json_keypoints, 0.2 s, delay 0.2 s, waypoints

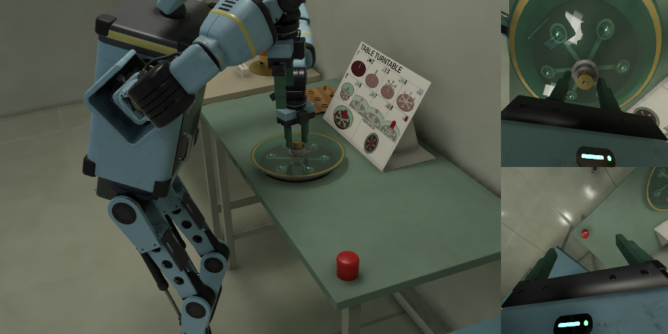R 397 -318 463, 0 0 -100, 0 100 0, 110. L 353 172 81, 0 0 -100, 74 68 0, 48. Base. Camera 575 -1496 976, -19 84 -50, 98 18 -7
{"right": {"points": [396.3, -317.7, 582.8, 396.6, -382.8, 462.9, 396.6, -252.8, 462.7]}, "left": {"points": [352.5, 172.9, 200.5, 377.8, 195.5, 80.5, 327.7, 149.4, 80.6]}, "base": [0.0, 0.0, 0.000]}

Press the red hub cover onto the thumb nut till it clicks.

{"right": {"points": [396.4, -317.7, 582.6, 396.5, -382.5, 462.5, 396.5, -252.5, 462.7]}, "left": {"points": [352.4, 172.9, 232.3, 377.8, 195.4, 112.2, 327.7, 149.4, 112.3]}, "base": [0.3, -0.4, 0.000]}
